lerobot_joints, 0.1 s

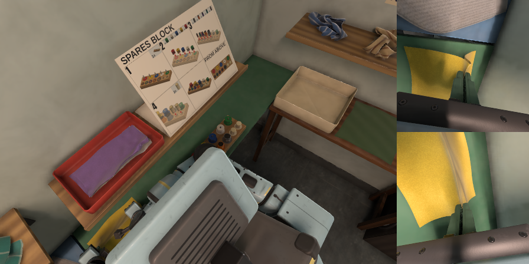R joints 132 0 -93 93 -119 90 6, 556 79 68, 58 -3 -81, 81 -3 58, 2. L joints 116 62 -75 125 59 -79 -29, 558 271 70, 59 -3 -81, 81 -2 59, 2. Torso joints 262. Base. Camera 195 27 969, 38 -38 -84, -76 -64 -6
{"right_j1.pos": 132.2, "right_j2.pos": 0.2, "right_j3.pos": -93.2, "right_j4.pos": 93.2, "right_j5.pos": -119.3, "right_j6.pos": 90.2, "right_j7.pos": 5.9, "right_grip.pos": 2, "left_j1.pos": 116.0, "left_j2.pos": 62.1, "left_j3.pos": -74.5, "left_j4.pos": 125.0, "left_j5.pos": 59.3, "left_j6.pos": -79.5, "left_j7.pos": -28.9, "left_grip.pos": 2, "t1.pos": 262.0, "forward.pos": 0.0, "left.pos": 0.0, "turn_left.pos": 0.0}

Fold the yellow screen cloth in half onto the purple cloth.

{"right_j1.pos": 134.9, "right_j2.pos": 0.3, "right_j3.pos": -94.3, "right_j4.pos": 97.7, "right_j5.pos": -123.7, "right_j6.pos": 92.5, "right_j7.pos": 10.3, "right_grip.pos": 0, "left_j1.pos": 116.6, "left_j2.pos": 64.1, "left_j3.pos": -74.0, "left_j4.pos": 130.0, "left_j5.pos": 53.3, "left_j6.pos": -78.2, "left_j7.pos": -25.2, "left_grip.pos": 2, "t1.pos": 261.9, "forward.pos": 0.1, "left.pos": -0.2, "turn_left.pos": 0.0}
